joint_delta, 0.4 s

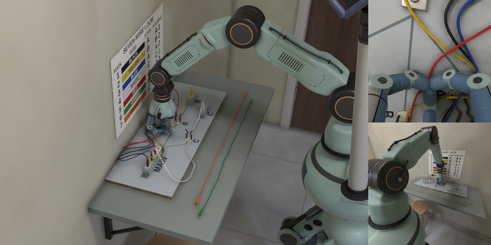R joints 0 50 78 0 44 20, 577 1 12, -1 0 -100, 94 -34 -1, 0, tips 0 -7 133, 7 4 133, -7 4 133. Torso joints 274. Base. Camera -15 1445 1254, 26 -75 -61, -94 -35 2

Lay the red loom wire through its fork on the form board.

R503465504501533496500t500505497i494496496m506496496 B500500500
